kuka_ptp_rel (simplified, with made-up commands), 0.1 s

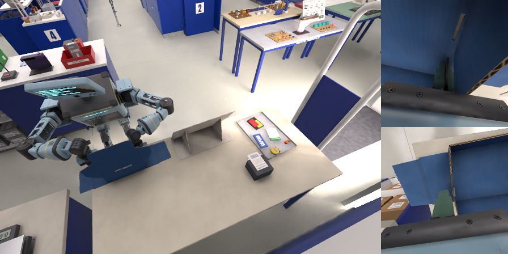R joints 131 18 -85 88 -83 98 -115, 532 -53 108, 0 -1 -100, -10 99 -1, 0. L joints 121 50 -90 115 -115 80 -109, 556 226 18, 39 2 -92, -7 100 0, 3. Torso joints 297. Base. Camera 1247 353 1065, -62 20 -76, 36 93 -5

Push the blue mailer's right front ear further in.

R: PTP_REL {A1 -0.58, A2 3.47, A3 0.24, A4 2.15, A5 -0.26, A6 -0.13, A7 -1.36}
L: PTP_REL {A1 -0.01, A2 0.07, A3 0.00, A4 0.03, A5 0.00, A6 -0.04, A7 -0.03}
L: GRIP(5.2)
